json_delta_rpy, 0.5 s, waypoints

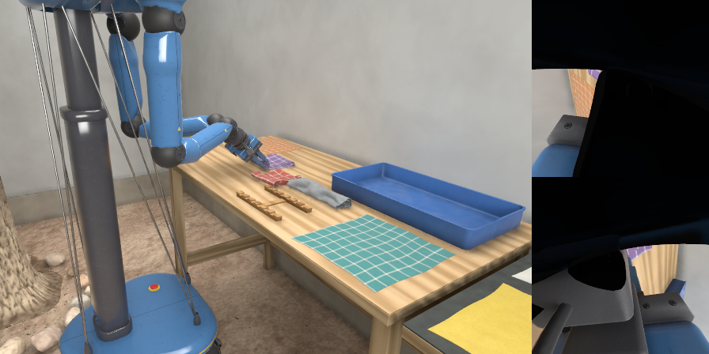R 499 -67 30, 71 0 -70, 70 -8 71, 15. L 509 30 30, 72 -4 -69, -69 6 -72, 15. Base. Camera -301 -1316 478, 52 79 -32, 84 -54 1

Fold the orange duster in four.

{"right": {"position": {"x": -19.1, "y": 0.3, "z": 11.6}, "rotation": {"roll": -0.1, "pitch": 3.6, "yaw": 0.0}, "grip": 0.21}, "left": {"position": {"x": -19.2, "y": 1.1, "z": 11.9}, "rotation": {"roll": 0.3, "pitch": 3.9, "yaw": 0.0}, "grip": 0.26}}
